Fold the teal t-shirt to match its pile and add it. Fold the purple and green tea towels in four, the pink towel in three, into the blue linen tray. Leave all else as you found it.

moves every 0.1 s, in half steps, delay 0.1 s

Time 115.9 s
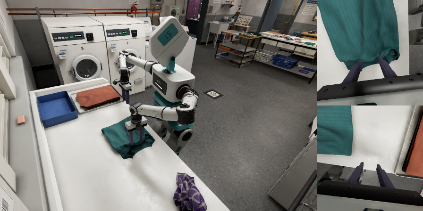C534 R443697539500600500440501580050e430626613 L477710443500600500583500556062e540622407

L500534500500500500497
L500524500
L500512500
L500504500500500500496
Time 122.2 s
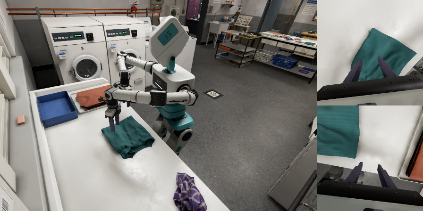C534 R445698532500600500436500577058e427625604 L439696459500600500520500598060e507614429

R505504480 L471500516500468500500
R507504481500498500500 L471500516500468500500
R507504481 L471500518500468502500
R505504478500498502500e497492475 L473502518500468502500
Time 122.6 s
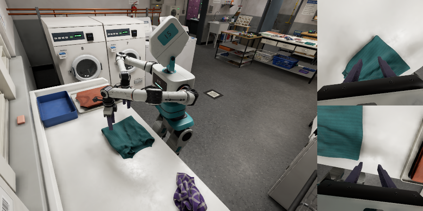C534 R446699527500600501436500577058e426625599 L433696463501600500495500600060e501615435

R505506477500498502500 L475506519500468500500
R508506473500496500500 L475510519500468500500
R508510471 L475512519500468500500
R509510467 L475514519500468502500
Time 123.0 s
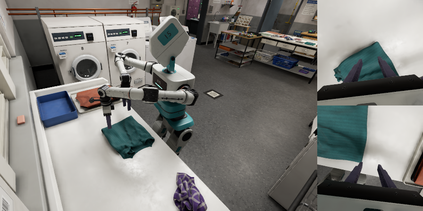C534 R448700522500600501434499575058e425624593 L427697467501600501471500596060e496617441

R511512465500498500500 L477518519498468502500
R511512463498496500500 L477520519500468500500
R511514463498496500500 L477520519500468500500
R511514463 L479520519500468500500
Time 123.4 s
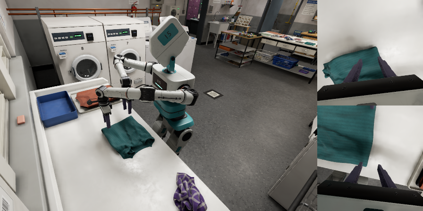C534 R450703515500600501433500574058e425625584 L422701471500600500449500586060e492620447

R509512467500498500500 L484518516500474500500
R508508475 L488512511500482502500
R504504486 L493506507500490502500
hold
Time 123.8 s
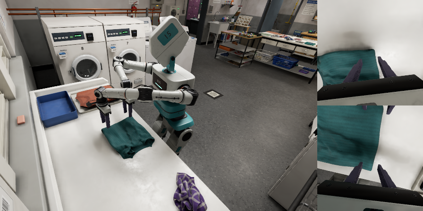C534 R452705508500600501432500573058e425627576 L418705474500600500433500574060e489623452

L500500500
hold
hold
hold
R500508500 L500508500
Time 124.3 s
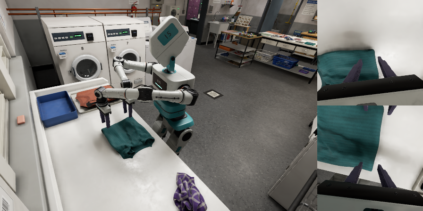C534 R452705507500600500432500573058e425627576 L418705475500600500432500573060e489623452

R500514500 L500516500
R500524500 L502524502
R500530500 L502528502
R500532498 L500532502
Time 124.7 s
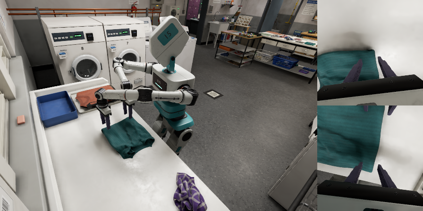C534 R452709507500600501432500573058e425628576 L418709475500600500432500573060e488625452

R500532498 L500534502
R500532498e499512496 L500534502
R500530500e501506494 L502532502
R500524498e501506494 L500524502
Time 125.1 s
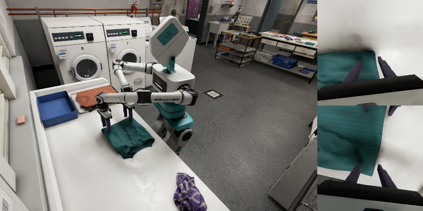C534 R452716507500600501432500573058e424632574 L418716475500600500432500573060e488629452

R500518500e498512502 L500518500
Re498508502 L500510500
hold
R500504500
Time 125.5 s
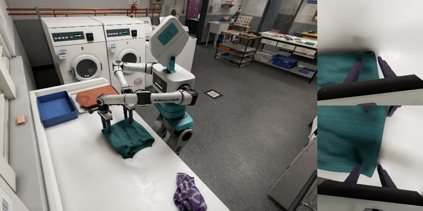C534 R452719507500600500432500573058e424634574 L418719475500600500432500573060e487631453

hold
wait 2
R500504500 L500504500500500500500
R500508500
L500506500
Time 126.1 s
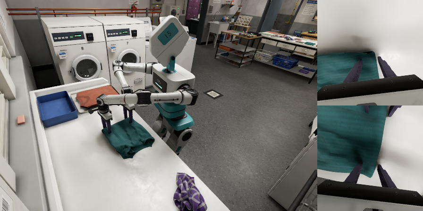C534 R452719507500600500432500573058e424634574 L418719475500600500432500573060e487631453

R500508502
hold
R500508502 L500506500
hold
R500510502502500502492 L500506500500500500490
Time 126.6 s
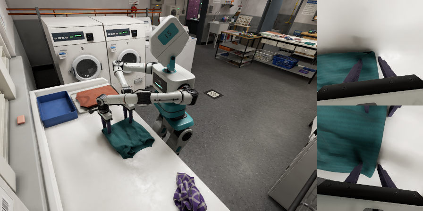C534 R452720507500600499432501573058e424634574 L418719475500600500432500573060e487631453

hold
R500508502502500500500
L498506502502500500497
hold
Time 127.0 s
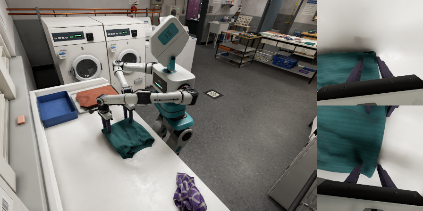C534 R452720507500600499432501573057e424634575 L419720475500600499432501573050e487631453

L498506502
R497508504504500501490 L498506502502500500490
L498506502502500502490
R497510504504500501490 L500508502502500502490
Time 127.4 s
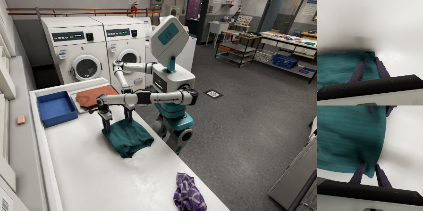C534 R452720506500600499432501573040e424634574 L419720475501600499432501573039e487631454

hold
R497510504502500502497
hold
R497510506
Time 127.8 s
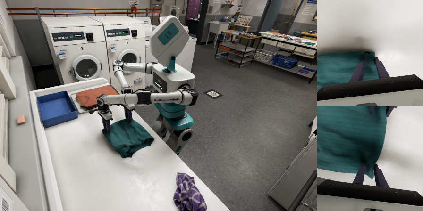C534 R453720506500600499431501573030e424634574 L419720475500600499432500573030e487631453

hold
R497508506504500501490 L498508502500500500490
hold
R497510506504500501490 L498508500502500500490
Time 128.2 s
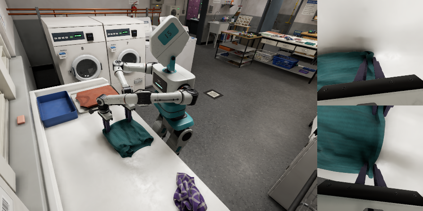C534 R453719506500600498431501573021e424634574 L419720475500600499432501573021e487631453

hold
R497512504504500501494 L500508500500500500497
R497510504
R497510504502502500493 L500508500500502500494
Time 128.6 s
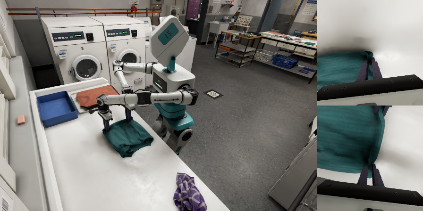C534 R453719506500600499431500572014e424634574 L418720475500600499432500573013e487631453

R497510504502502500493 L500508500502502498494
R497510504502500498494
R497510504502500498494 L498508500500500500500
R497510504502500500494
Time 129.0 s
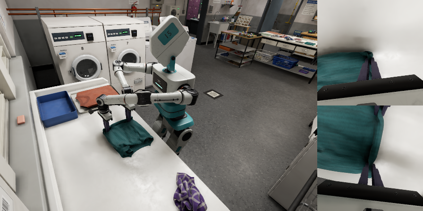C534 R452719506500600499431500573011e424634574 L418720475500600500432500573008e487631453

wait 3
R497508504
hold
R497510504
hold
L500510500
hold
L498508500
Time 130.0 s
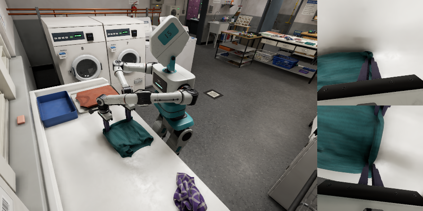C534 R452719506500600499431501573011e424634574 L419720475500600499432500573009e487631453

hold
R497508504
hold
L500510500
R497510504
hold
L498508500
hold
hold
L500510500
R497508504
hold
hold
R497510504
hold
hold
hold
hold
R497508504
hold
hold
hold
hold
R497510504
hold
hold
hold
R497508504
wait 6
R497510504
hold
hold
R497508504
hold
hold
hold
R497510504
hold
hold
R500500502 L500500500
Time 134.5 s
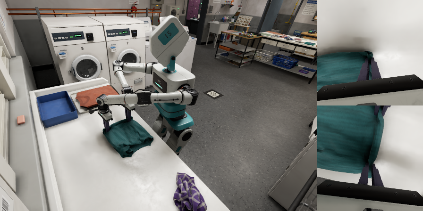C534 R452719506500600499431501573011e424634574 L418720475500600499432500573009e487631453

R500490502 L500490498
R500478500504502499500 L501476496502498500500
R502464498 L501460496
R503458496 L503454494
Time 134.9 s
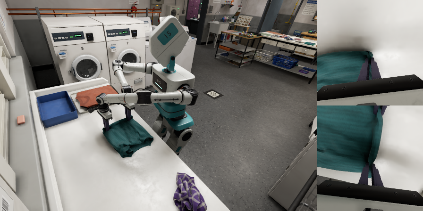C534 R452716506500600501432500573010e424633574 L419716475500600500431500573008e487629452

R505458497 L503456494
R505458497 L505458493500500498500
R505458493 L505456493
R505458493 L505456493
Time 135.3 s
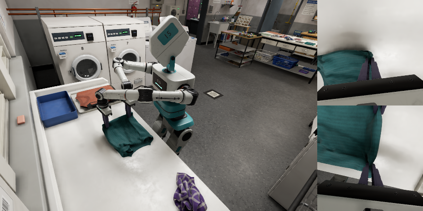C534 R453708506500600501432500573010e425628574 L419707474500600500431500573008e489624451

R507458491 L505458493
R507458491 L507460491
R507458491 L507460491
R505466493 L507466493
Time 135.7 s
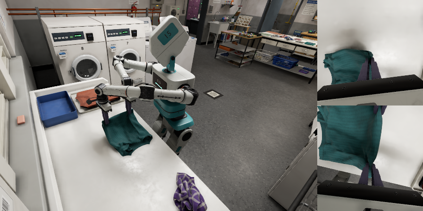C534 R455697503500600501432500573010e426624572 L421697472500600500431500573008e491619449

R505476495 L505476497
R502488498 L502488498
hold
hold
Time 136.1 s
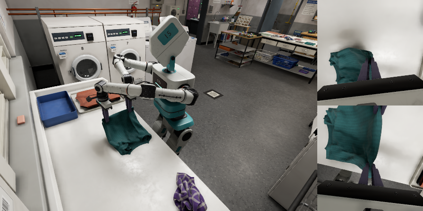C534 R455692503500600501432499573010e427621571 L422692471500600500431500573008e493616448

hold
hold
R505488497 L503488496
R507470491 L507472493
R512452488 L512452489
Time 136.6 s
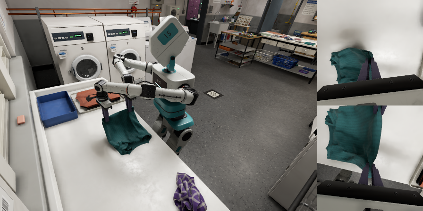C534 R456692502500600501432500573010e427620571 L422692471501600500431500573008e493616448

R514442486 L514440488
R514436486 L512434486
R514434488500500500500 L514436486
R514434488 L514436488500502500500
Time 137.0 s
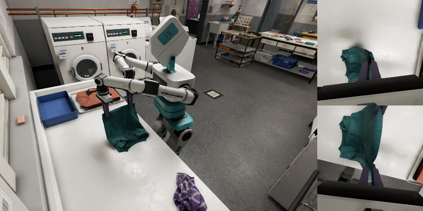C534 R458680499500600501432499573010e429615568 L424679468500600500431500573008e496610446

R512436489 L512434489
R509436491502500502500 L512434489500500502500
R511434493503498505500 L512436489502498502500
R511434493503496505500 L513434492505496505500
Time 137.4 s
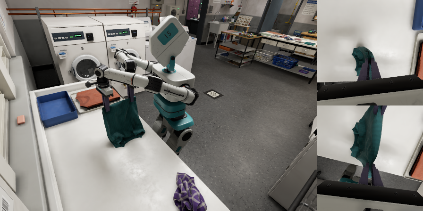C534 R461663497499600501432498573010e433608565 L427663466499600501432499573008e500604445

R509434493505496505500e533458482 L511434491505496505500
R509434495505498505500e544444488 L511434491505498505500
R506434497505496505500e551434495 L511434491505496505500e520474503
R502434500507492507500e555434498 L511432491507492507500
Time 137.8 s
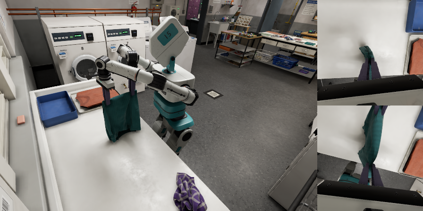C534 R463649496495600505430493571010e440598562 L430649464495600505430493571008e504599444

R497434504509486509500e557438496 L511434491507486509500
R491434507509482511500e557444500 L512436489509482509500
R487436508509482511500e556452504 L512436489509482509500
R486448510507484509500e548462505 L509448491507484509500
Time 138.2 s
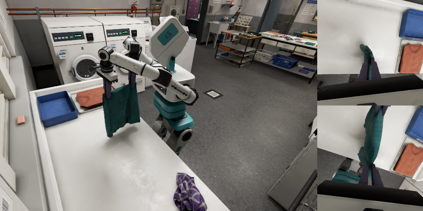C534 R463636496489599510424486564010e452584561 L432636462489599509425485564008e510593443

R491464509505488507500e536472505 L507464493505488507500
R493480505503494505500e520484503 L505482497
Re508496501
hold
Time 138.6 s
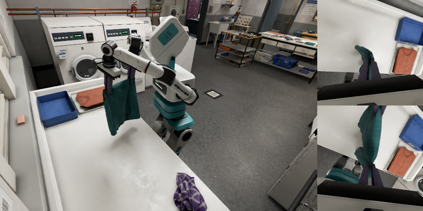C534 R460628498483598512420479556010e460578562 L434628460483598512420479557008e514590441

hold
R502500500
L500500500
hold
